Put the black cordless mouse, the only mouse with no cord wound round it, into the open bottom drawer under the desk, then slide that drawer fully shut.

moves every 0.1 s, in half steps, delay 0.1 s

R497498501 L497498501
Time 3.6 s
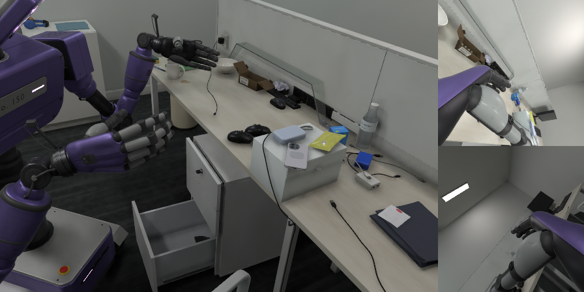C533 R444630490555484582578476442168t526482716i537682718m507683719r478684713l451681680e315748410 L478632664549489413415471455168t526518716i537318718m507317719r478316713l451319680e365738677

L497498501i499500500m500503500
Li496500500m500534497r500518502l500504502
Li493500499m501576474r501572489l503539511
Li492500499m503592433r503601448l510593492
Li494499499m503563427r504582408l513603443
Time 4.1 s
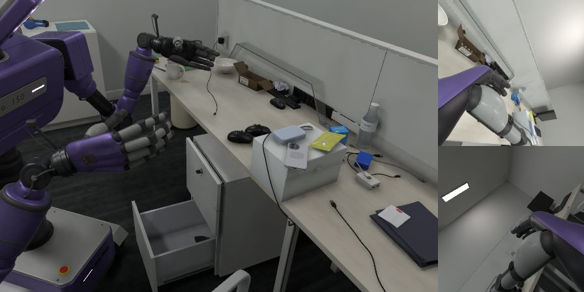C533 R444630490555484582578477442168t526482716i537682718m507683719r478684713l451681680e315748410 L478632664549489413415471456152t526519716i532318718m507361712r478349714l452333686e365738677

Lm503524451r504535428l508561421
Li499500500m501505482l502514442
Lm500501490l500499480
Lm500500493r500500496l501500496
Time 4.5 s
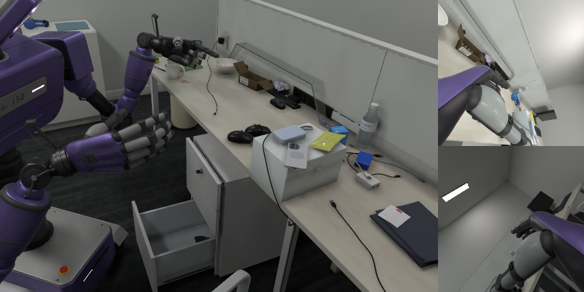C533 R444630490555484582578477442168t526482716i537682718m507683719r478684713l451681680e315748410 L478632664549490413415471455122t526519716i527317717m511424637r482431623l462434613e365737677

Lr500500496l501500497
Lt500499500i500504501r500499494l500498495
L516506505506500499500t500491501i500516502l500498496
L544518509514500500500t500487502i500518502
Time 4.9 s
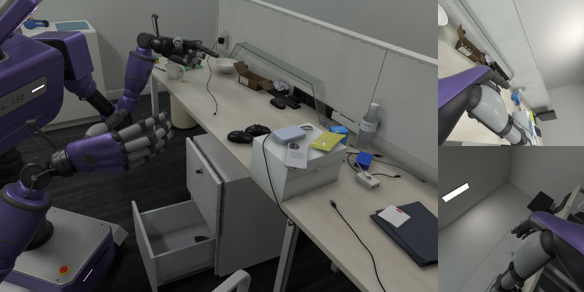C533 R444630490555484582578477442168t526482716i537682718m507683719r478684713l451681680e315748410 L478632664549490413415471455121t526518716i527319718m511424630r483431618l463433606e365738677

L570530513522500502500t500484501i500514501
L582534516528498504500t500488500i500512500
L587532516531496503500t500490500i500511500
L588532517532494506500t500489500i500511500
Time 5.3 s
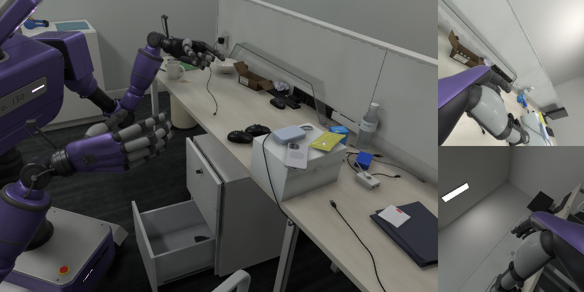C533 R444630490555484582578477442168t526482716i537682718m507683719r478684713l451681680e315748410 L492639666547504412414478453091t527500718i527341720m511424630r483430616l463432604e368732684

L588530517532492508500t500488500i500511500
L588530517532490508500t500490500i500511500e536446544
L585528518534490507500t500490500i500511500e538444540
L584526517535490508500t500490500i500511500e537438542
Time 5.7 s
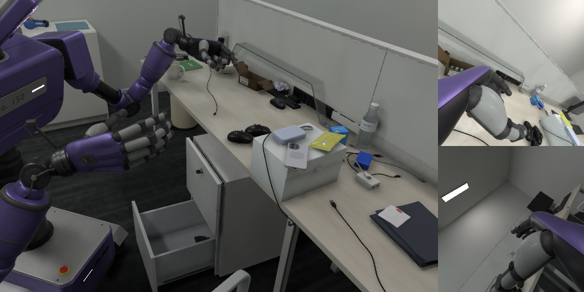C533 R444630490555484582578477442168t526482716i537682718m507683719r478684713l451681680e315748410 L512648670545528415414487450070t527486718i527356720m511424630r483430616l463432604e375719696

L581524517534488509500t500490500i500505500
L579524516534488509500t500490500i500504500
L578524515535490508500t500499500i500505500m500500499r500500499
L575524516534490507500t500491499i500514498m500500495r500499496l501499497
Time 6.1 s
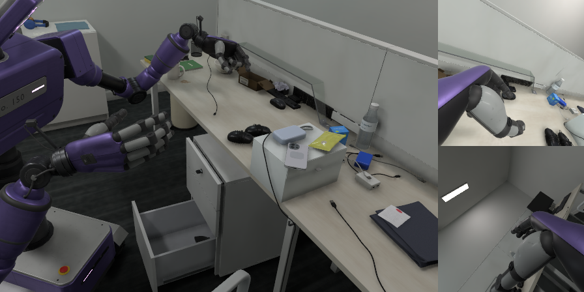C533 R444630490556484582578477442168t526482716i537682718m507683719r478684713l451681680e315748410 L531656674542552426415493447053t527474718i527365720m511424630r483430616l463432604e383703707

L570522516534490507500t500499500i500502500m500499500r500499500l501500500
L566522515532490506500t500497500i500495500m500500502r500500501
L560520514530490505500
L554520512528490504500i499497500e546452491
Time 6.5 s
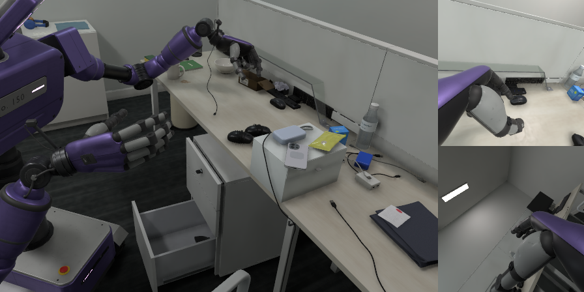C533 R444630490556484581578477442168t526482716i537682718m507683719r478684713l451681680e315748410 L547663677536573442416499446047t527470718i527370719m511424629r483429615l463432604e393684713

L549518512527492502500e544460485
L540516511523494500500
L534516509521494501500
L518508504514494497500
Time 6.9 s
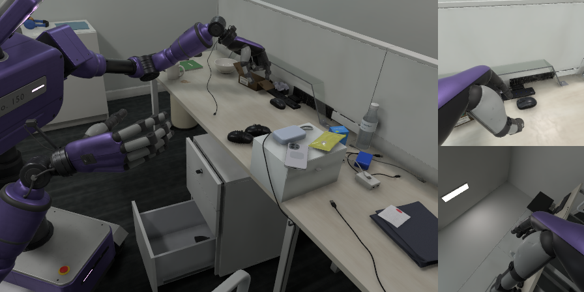C533 R444631490556484581578477442168t526482716i537682718m507683719r478684713l451681680e315748410 L558669681530586459417503445047t527469718i526367719m511424630r483430616l463432604e403672711

L504498500
hold
hold
L517516480
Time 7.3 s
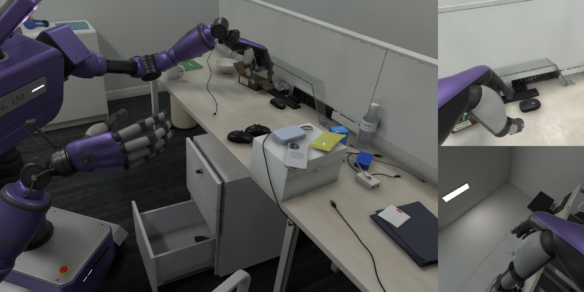C533 R443630490555484582578476442168t526482716i537682718m507683719r478684713l451681680e315747410 L561670682532588465418507443047t527469718i526367719m511424630r483430616l463432604e405672710

L538530462498500499500
L557548453
L565554460499498497500
L563556471499496494500
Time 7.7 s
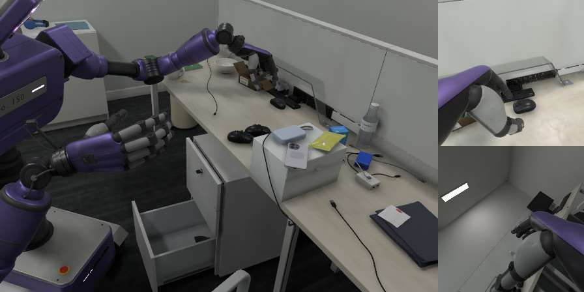C533 R444631490555484582578477442168t526482716i537682718m507683719r478684713l451681680e315748410 L569677676531588464418506444047t527469718i526367719m511424630r483430616l463432604e411675703

L556556483
L537552490
L519544493
L504532493
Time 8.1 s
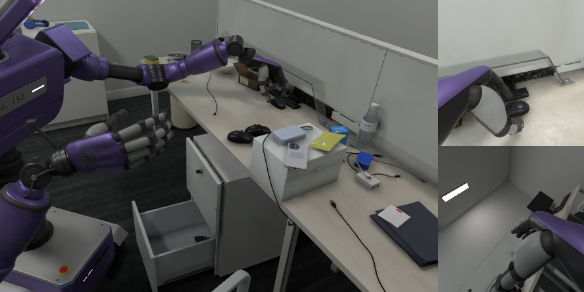C533 R444631490555484582578477442168t526482716i537682718m507683719r478684713l451681680e315748410 L581690671531588463418505444047t527469718i526367719m511424630r483430616l463432604e417679694

L500524493
hold
L498502499
L498502499t499501500
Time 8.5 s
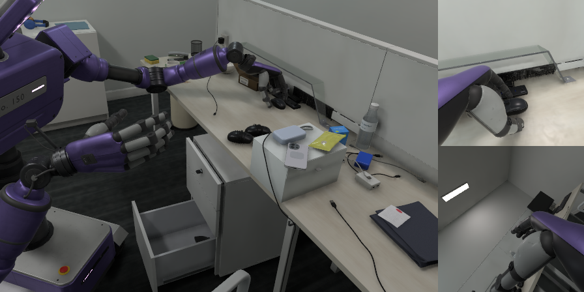C533 R444630490555484582578476443168t526481716i537682718m507683719r478684713l451681680e315747410 L582695670533587464419507442047t527469718i526367719m511424630r483430616l463432604e416682694

hold
Lt499494500i500504500
Lt499487500i500512500
Li500512500
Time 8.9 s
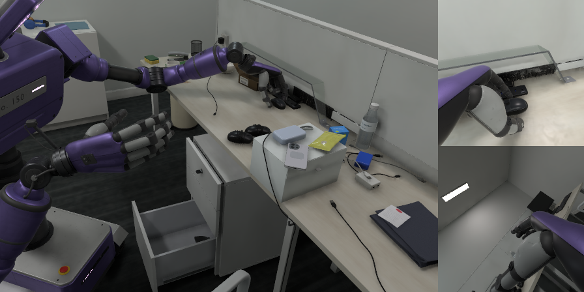C533 R444630490555484582578477442168t526482716i537682718m507683719r478684713l451681680e315747410 L582695670533587464419507442046t527468718i526368719m511424630r483430616l463432604e416682694

Lt499488500i500499500
Lt499490500
Lt499499499i500505499
Lt500493498i501518498m500500496r500499496l500499497
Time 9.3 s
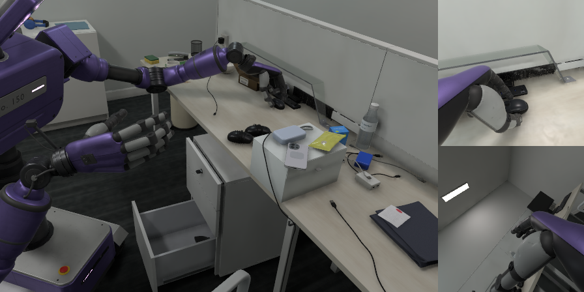C533 R444630490555484582578477442168t526482716i537682718m507683719r478684713l451681680e315748410 L582695670533587464419507442029t527453718i526372720m511424630r483430616l463432604e416682694

Lt500486496i502525496m500501494r500500495l501500495
L496496500t501480495i503523495m500501494r500500495l501499496
L483478494t501478494i503522495m500500494r500500495l501499496e508494495
L467454484500502500500t501477494m500500494r500499495l501499496
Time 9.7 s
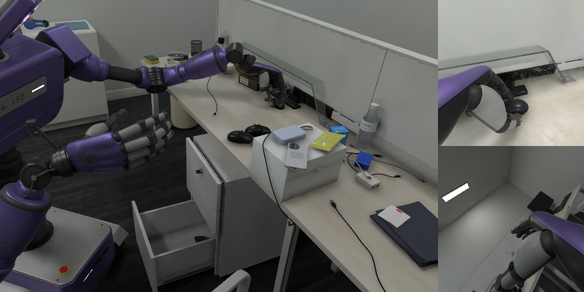C533 R444630490555484582578477442168t526482716i537682718m507683719r478684713l451681680e315748410 L582696670533587464419507442026t527454717i527379719m511425624r483430611l463431600e416682694

L448434470500506500500i502522495m500500495r500499495l501499496
L435432460500510500500t501478495m500500495r500499495l500499496
L429442451499512502500m500500495r499499495l500499496
L424452444499514506500m500499495r499499495l500499496
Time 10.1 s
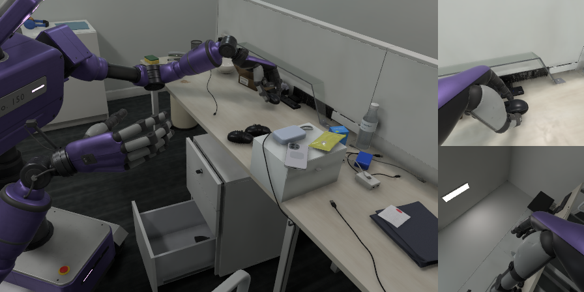C533 R444630490555484582578476443168t526482716i537682718m507683719r478684713l451681680e315747410 L572684663535587464418510444025t527453717i526378719m511425617r483429605l463429594e411681700

L423460438499518506500
L424466436499520506500m500498497r500498497l500499497
R497498501 L422474435499522506500e497496505
L422476433499522506500m500498498r499497498l500499499
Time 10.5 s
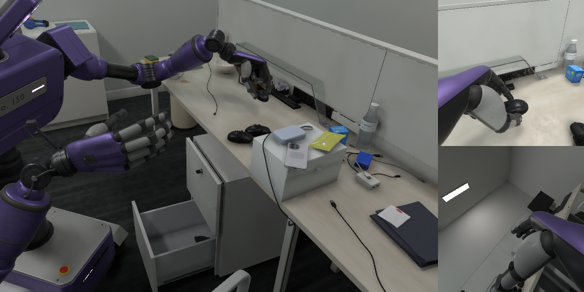C533 R444630490555484582578476443168t526481716i537682718m507683719r478684713l451681680e315747409 L555675649532587462413511452026t527453717i526378719m511423612r483428600l462428590e405681705

L423480431497522508500
L423484431497522508500
L421490430497522505500
L422492428497522505500
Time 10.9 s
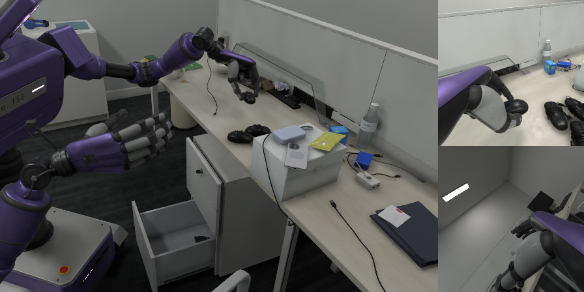C533 R444630490555484582578476443168t526482716i537682718m507683719r478684713l451681680e315747409 L538672633526587458407510464027t527453717i526378719m511421610r482426598l461427589e401681708

L422496428499524506500
L429498432499522506500
L455498458500516504500
hold
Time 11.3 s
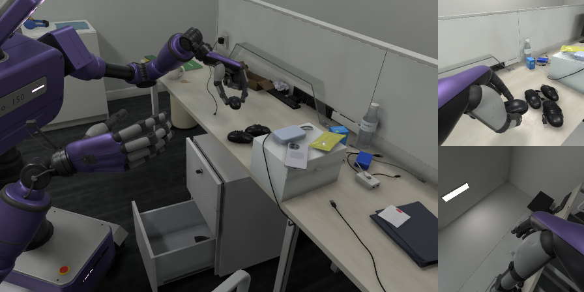C533 R444630490555484582578476443168t526482716i537682718m507683719r478684713l451681680e315747409 L521672617520587455403510477027t527453717i526378719m511421610r482426598l461427589e398683710

hold
hold
L497494501496502502500
hold
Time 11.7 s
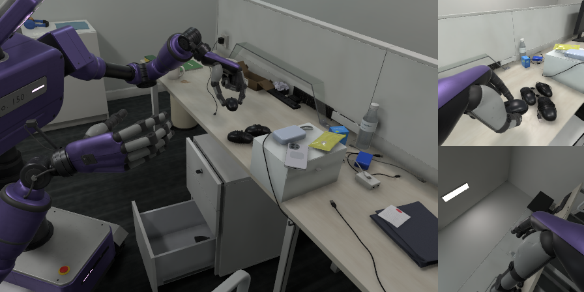C533 R444630490555484582578477442168t526482716i537682718m507683719r478684713l451681680e315748410 L519672615516588455402508481027t527453717i526378719m511421610r482426598l461427589e399683709

L484500488500504500500
L458502465500510500500
L436506444501516498500
L425510432501520498500
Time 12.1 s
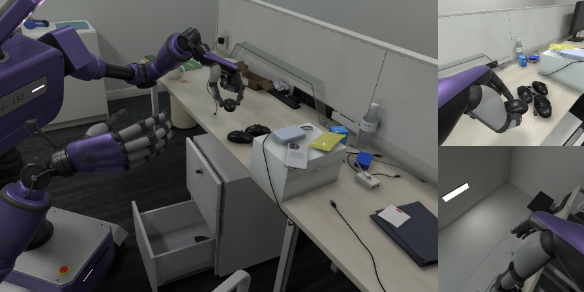C533 R444631490555484582578477442168t526482716i537682718m507683719r478684713l451681680e315748410 L515672611514587453401507485027t527453717i526378719m511421610r482426598l461427589e398684709

L422514428502524501500
L424516429501524503500
L424520429501526503500
L423524431501526503500
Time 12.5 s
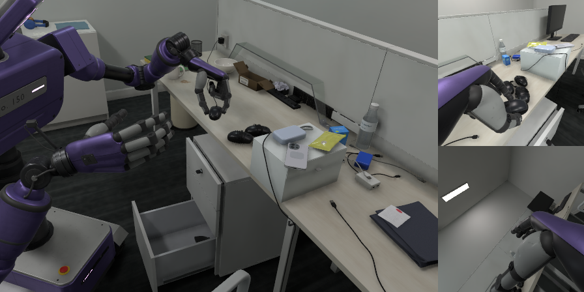C533 R444630490555484582578476443168t526482716i537682718m507683719r478684713l451681680e315747410 L498675596508588453400509500027t527453717i526378719m511421610r482426598l461427589e396687709

L426528430499526502500
L427532429499526502500
L430538431501526503500
L432544432501526503500
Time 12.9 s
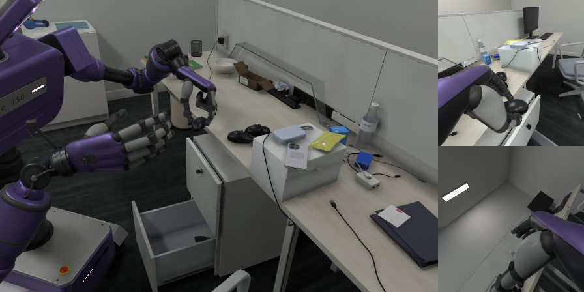C533 R444630490555484582578477442168t526481716i537682718m507683719r478684713l451681680e315748410 L482682580500589454402509519027t527453717i526378719m511421610r482426598l461427589e396692706

L433550433499526502500
L437556435499524502500
L442564438500522500500
L444570442500522500500
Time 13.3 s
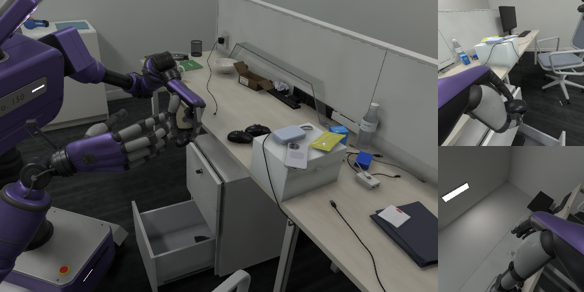C533 R444630490555484582578477442168t526481716i537682718m507683719r478684713l451681680e315748410 L467694565491590457407508537027t527453717i526378719m511421610r482426598l461427589e396698702

L451576446500520500500
L457582452500518500500
L461590457500516500500
L465594462499516497500
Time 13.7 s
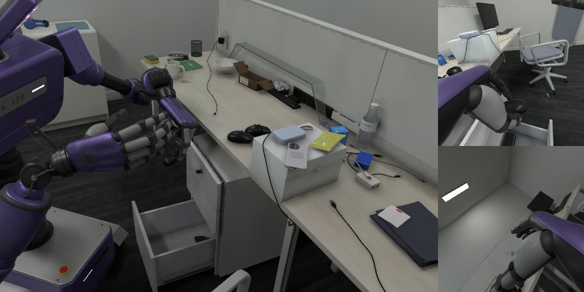C533 R444630490555484582578477442168t526482716i537682718m507683719r478684713l451681680e315747410 L456711553484591461414507551027t527453717i526378719m511421610r482426598l461427589e393706697

L469596467499514497500
L473598471501512498500
L477602476501510498500
L480604478499510497500
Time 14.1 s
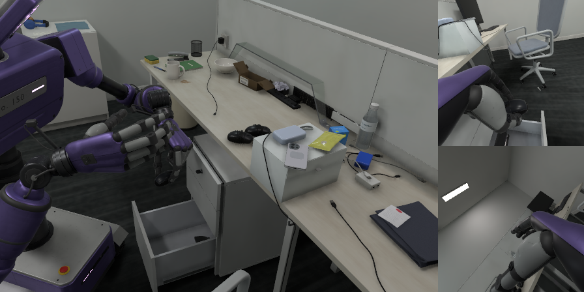C533 R444630490555484582578477442168t526481716i537682718m507683719r478684713l451681680e315747410 L450732546480592465421506561027t527453717i526378719m511421610r482426598l461427589e387714694

L484604483500508496500
L487604487500506496500
L487606490500506496500t500478495i503523495r500499499
L489606491500504496500
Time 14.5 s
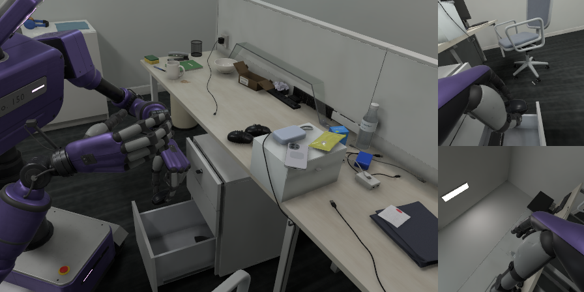C533 R444630490555484582578477442168t526482716i537682718m507683719r478684713l451681680e315747410 L446756542478592469427506568027t527453717i526378719m511421610r482426598l461427589e380720692

L490606494502504497500
L493606496502504497500
L495608497500502496500
L497608498500502496500
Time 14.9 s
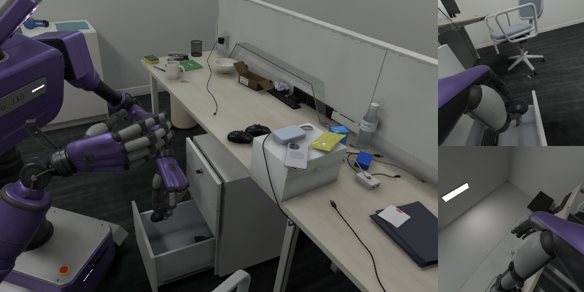C533 R444630490555484582578477442168t526481716i537682718m507683719r478684713l451681680e315747410 L444780540477593472431505572027t527453718i526379720m511421610r482425598l461427589e375725689

L499606502501502494500
L499606502
L499606502500500496500
L502608504501502494500
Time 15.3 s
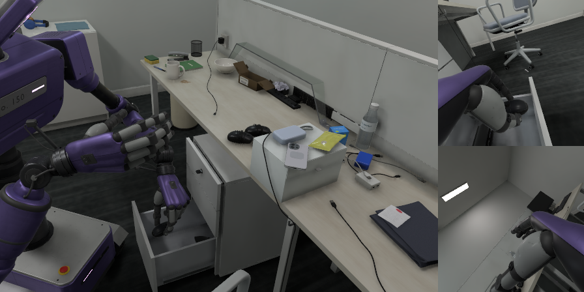C533 R444630490555484582578477442168t526482716i537682718m507683719r478684713l451681680e315747410 L444804539477594473434505575027t527453718i526379720m511421610r482425598l461427589e371730686

L506606506
L506606506501500494500
L506606506
L508604505
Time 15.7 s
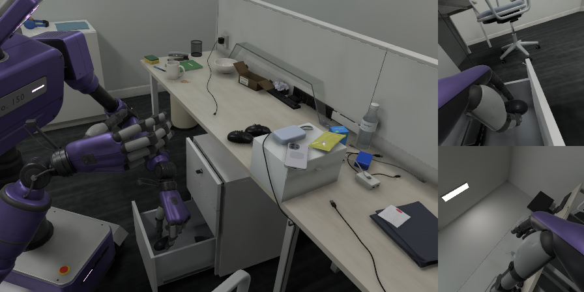C533 R444630490555484582578477442168t526481716i537682718m507683719r478684713l451681680e315747410 L445828540477594475436505577027t527453718i526379720m511421610r482425598l461427589e371733680

L511602509503498495500
L514598508
L512584507
L509566508
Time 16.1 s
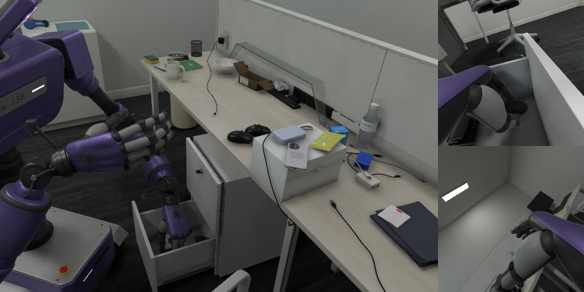C533 R444630490555484582578477442168t526482716i537682718m507683719r478684713l451681680e315747410 L448851541477594476437504578027t527453718i526379720m511421610r482425598l461427589e373737671

L510546506
L507532504
L502520504
Lt500480495i503521495
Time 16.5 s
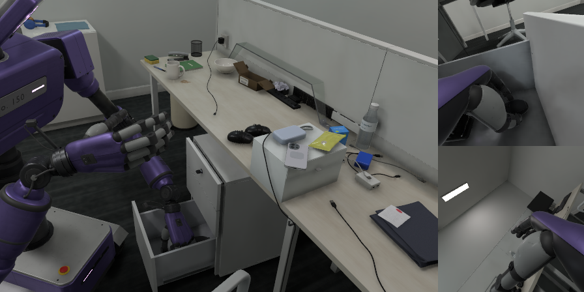C533 R444630490555484582578477442168t526482716i537682718m507683719r478684713l451681680e315747410 L450862541478594475437505577026t527453718i526380719m511421610r482425598l461427589e374740666

hold
hold
hold
Lt500489498i501510498
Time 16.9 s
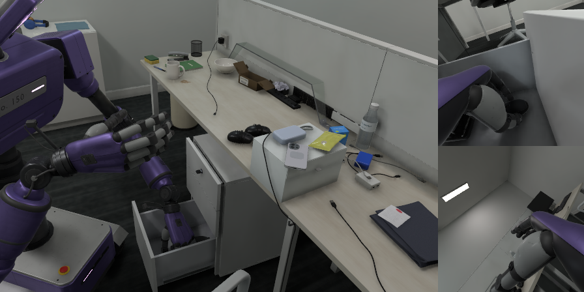C533 R444631490555484582578477442168t526481716i537682718m507683719r478684713l451681680e315748410 L450862541479595475436506577027t527454718i527380719m511421610r482425598l461427589e374740666

L497510505503500499500t500499500i500500501l500500501
Lt500501500i500498500l500500501
Lt500502500i500497500l501500500
Lt500504500i500498499l501500500
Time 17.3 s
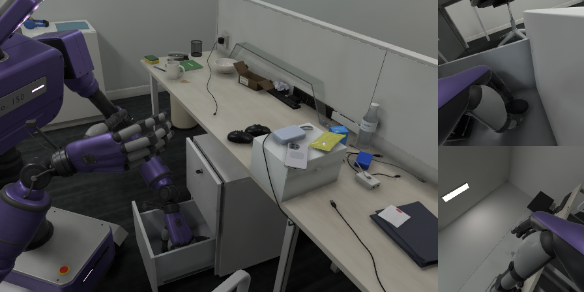C533 R444631490555484582578477442168t526481716i537682718m507683719r478684713l451681680e315748410 L450863542480595476436506577030t527455718i527377720m511421610r482425598l461427589e374740666

Lt499510500i500494500m500501505r500501503l501501503
Lt499514500i500491500m500502512r501506506l502505505
Lt498515500i500495500m500503513r500503510l501502505
Lt498512500i500499500m500500511r500501506l501502508
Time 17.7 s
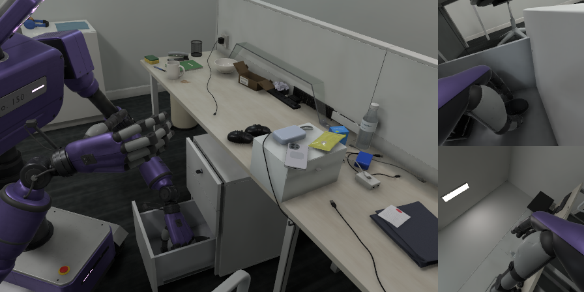C533 R444630490555484582578477442168t526482716i537682718m507683719r478684713l451681680e315748410 L450863542479595476436505577038t528461717i527370719m511423616r483428601l461429592e374740666

Lt498509500i500502500m500500508r500501504l501501507
L494492506t497506501r500500504l501501507
L494470510r500500504l501500503
L495442516t500497500m500500501r500500504l501500503
